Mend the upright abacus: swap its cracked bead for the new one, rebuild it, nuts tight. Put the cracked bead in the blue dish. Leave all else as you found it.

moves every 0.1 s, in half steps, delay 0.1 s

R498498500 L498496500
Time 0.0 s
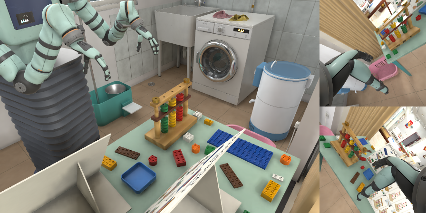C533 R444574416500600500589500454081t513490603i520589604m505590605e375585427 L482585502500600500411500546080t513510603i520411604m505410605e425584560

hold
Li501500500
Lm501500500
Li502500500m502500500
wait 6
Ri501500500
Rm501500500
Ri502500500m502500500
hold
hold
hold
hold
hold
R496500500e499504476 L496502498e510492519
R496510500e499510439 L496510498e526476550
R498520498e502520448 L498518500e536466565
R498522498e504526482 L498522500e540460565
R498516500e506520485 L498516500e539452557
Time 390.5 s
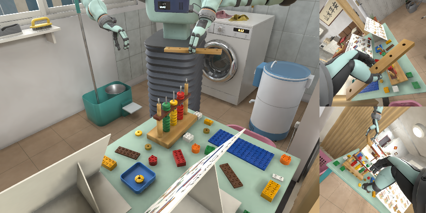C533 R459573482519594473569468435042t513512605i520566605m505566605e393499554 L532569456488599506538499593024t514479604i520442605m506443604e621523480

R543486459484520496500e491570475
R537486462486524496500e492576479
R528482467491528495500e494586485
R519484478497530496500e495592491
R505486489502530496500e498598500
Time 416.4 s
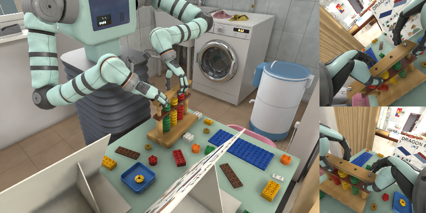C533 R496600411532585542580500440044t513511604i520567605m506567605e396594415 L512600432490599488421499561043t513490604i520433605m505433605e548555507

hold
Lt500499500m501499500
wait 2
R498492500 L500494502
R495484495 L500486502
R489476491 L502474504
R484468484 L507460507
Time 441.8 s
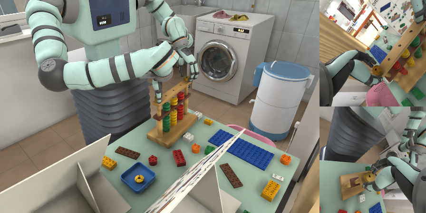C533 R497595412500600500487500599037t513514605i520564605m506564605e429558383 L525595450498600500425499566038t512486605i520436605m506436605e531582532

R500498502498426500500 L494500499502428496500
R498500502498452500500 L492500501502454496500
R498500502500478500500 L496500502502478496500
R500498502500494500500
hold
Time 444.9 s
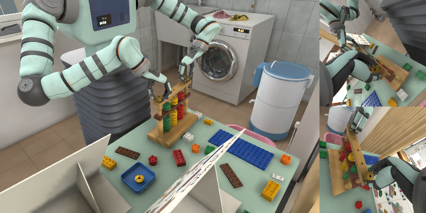C533 R497595412500600500599500489019t511523604i520556605m505555605e408573387 L525596450500600500582500557019t513476604i520444605m505445605e548563533

R500498504498606500500 L498494502502606500500
R500496504498606502500e577576626 L498496502502606500500
R500496504498598502500 L498494502500598500500
R500496504496560502500 L500494502500560498500
R497496506496520503500 L500496502500520498500
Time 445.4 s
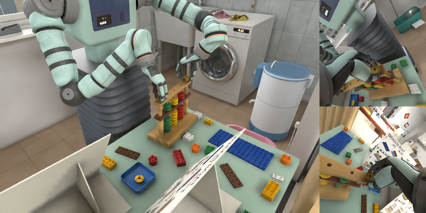C533 R497595412501600501540501408019t512523604i520556605m505555605e426592421 L525596450499600500591501458019t513476604i520444605m505445605e549552509

Rt503513497m500495499
hold
R500496500 L498494500
Rm500495498
Rt501507498i499496499m500498499 Lt501492498i499505499m500503499
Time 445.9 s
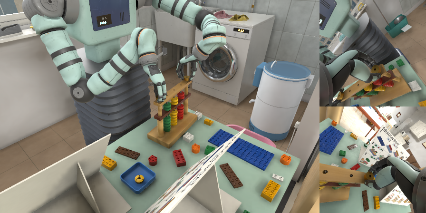C533 R497595412500600500537500407020t512523604i520556605m505555605e427592422 L525596450500600500589500454019t513476604i520444605m505445605e549552508

R498496502500498500500t500501500i500501500m500501500 Lt499500500i500500501m499500500
R498494502500490500500t500499500 L498494502500490500500t500501500i500499500m500499500
R498492502500476500500t500499500i500502500m500502500 L498492502500476500500t500501500i500499500m500498500
R500492500500452500500t501498500i500502500m500502500 L498492502500452500500t500502500i500498499m500498500e502520534
R500494500500422500500t500498500i500503500m500503500 L498494502500422498500t500502500i500497500m500497500e501534559
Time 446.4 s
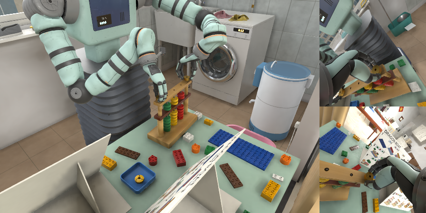C533 R497595412500600499550499413024t512521605i520558606m505557605e424588410 L525595450500600500594500467023t512478604i521442606m505444605e550554513

R496496500502404500500t500493500i500506500m500507500 L498496502500406500500t500507500i500493500m500493500
R496496500504400500500 L498498502500402500500t501508500
R498494502502398500500t500496500 L498498504498400500500t501505500i499497500
R498494502502398500500e459456459 L500498504498400500500e487528577
R500494500502400500500 L500498504498400500500
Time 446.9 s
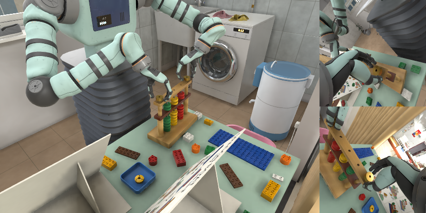C533 R497595412499600499597501477037t512514605i520564606m505564605e411572387 L525595450501600501589499546037t513486604i520436606m505437605e549560530

R500496500502400498500 L500498502498400500500
R500498498504400498500t501500500e516472484 L500498502498400500500e481522540
R500498498504400500500 L498498502498400500500
R500496500502398500500e555480497 L498498502498400500500e476536499
R500496502502398500500 L498498502498400500500
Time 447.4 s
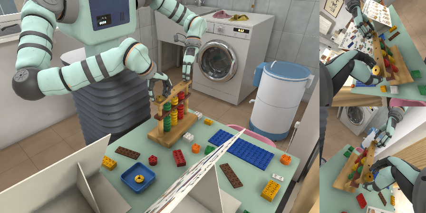C533 R497595412500600499575501566037t513514605i520564606m505564605e412563381 L525595451500600501513499599037t513486604i520436606m505436605e545566543

R502496502502400500500 L498500502498398498500
R502496502500400500500 L498498500500398498500
R500498504500398502500 L498498500500398498500e435568422
R498498504500398502500 L498498500500398496500
R500498502500414500500 L496496498500416496500e331600415
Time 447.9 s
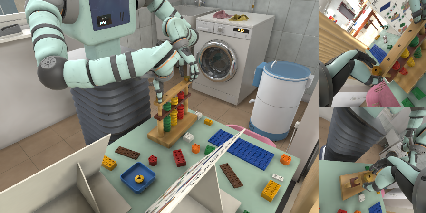C533 R498595412500600500488500599037t513514605i520564606m505564605e432555382 L526595451498600500425499566037t513486604i520436606m505436605e534580530

R500500502500440500500 L494498499500442496500e329576433
R496500502498466500500 L493504505502466496500
R498498502498486500500 L496502503502486496500
hold
L500498502
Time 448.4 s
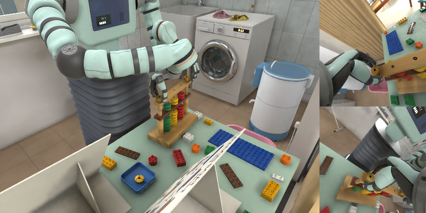C533 R498595412501600500442500581037t513514605i520564606m505564605e443550386 L525596450500600499403500523037t513486604i520436606m505436605e503596516

hold
hold
hold
R496498503 L496496502
hold
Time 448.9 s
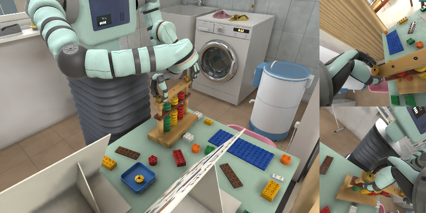C533 R498595412500600500442500581037t513514605i520564606m505564605e443550386 L525596451500600500403500523037t513486604i520436606m505436605e503596516

hold
hold
Rt500505500i500494500m500495500 Lt500494500i500507499m500505500
R500496502
Rt500505500i500494500m500495500 L498496504i500506500m500505500
Rt500505500i500494500m500495500 Lt500496500i500504500m500505500
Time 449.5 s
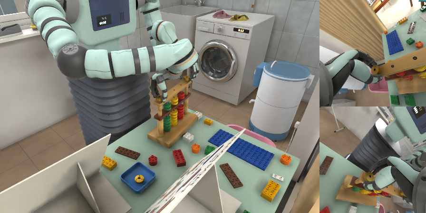C533 R498595412500600500442500581028t513518605i520558606m505559605e443550386 L525596451500600500403500523027t513481604i520442605m505441605e502596516

Rt500505500i500494500m500495500 Lt500496500i500499500m500505500
Rt500505500i500494500m500495500 Lt500496500i500499500m500505500
Rt499500500i500499500m500495500 Lt500496500m501500500
Rm500495500 Lt500498500m500499500
Rt500506498i499494498m500498499 Lt500495498i500504499m500504498
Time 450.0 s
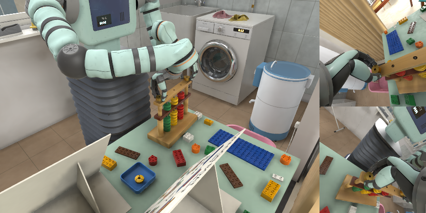C533 R498595412500600500442500581022t513520605i521555606m505554606e443550386 L525595451500600500403500523022t513477605i520441606m506443606e502596516

Rt501513497i499491498m500497498 Lt500490497i499507498m499508497
Rt502515496m500496497 L500498500t501488496i499508498m499509497
Rt502513497 Lt501491498i499505499m500507498
Ri498491497m500495498 Lt501490497
Lm500505498
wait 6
R500498500500506500500 L498496502500506500500
R500498500500520500500 L498496502502520500500
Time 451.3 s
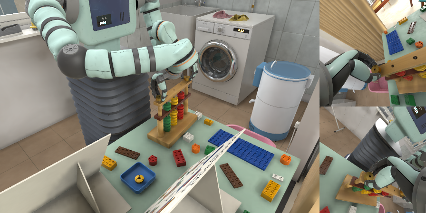C533 R498595412500600500442500581019t512522604i520554606m505553605e443550386 L525596451500600500403500523019t513476604i520443605m505445605e502596516

R498496502500546500500 L500496500500546500500
R498496502500580500500t503515496i498490497m500494498e443534485 L500496500500578500500
R498496502500600500500t503517495i498489497 L498496502500598502500t501489497i500506499m500507498e655408587
R496496502500606500500 L498496502502606504500t501487497
R496496502500606498500t503518495 L498494502500608502500t501486496i500507498m500508497
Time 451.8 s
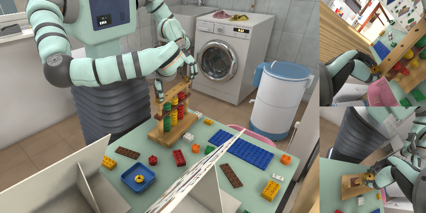C533 R498595412499600499494501600018t513522605i520554606m505553605e431557382 L525596451501600501430500571019t513476604i519443605m505445605e531583531

R496496502500606498500e420530494 L496496502498608502500i499507498
R496496502500606498500 L498496500500606502500e533454530
R496496502500604496500 L500496500500606504500
R496496502500606496500e457526509 L500496500500606504500e524468483
R498498502500606498500 L500496500500604502500
